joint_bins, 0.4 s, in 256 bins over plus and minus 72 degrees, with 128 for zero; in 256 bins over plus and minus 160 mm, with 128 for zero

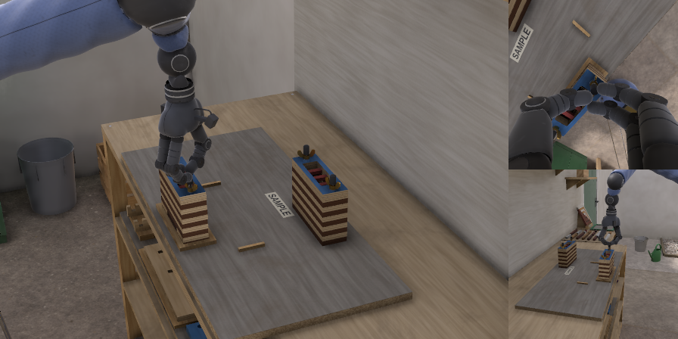R joints 120 39 -123 128 -66 10 -40, 606 -190 181, 1 0 -100, -82 -57 -1, 0, tips 0 -13 159, 15 15 162, -15 1 156. Torso joints 738. Base. Camera 200 -1721 1025, 30 83 -47, 93 -36 -3

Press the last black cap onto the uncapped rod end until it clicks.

127 128 128 128 128 127 128 0 128 128 128 128 128 128 128 128 128 128 128 128 128
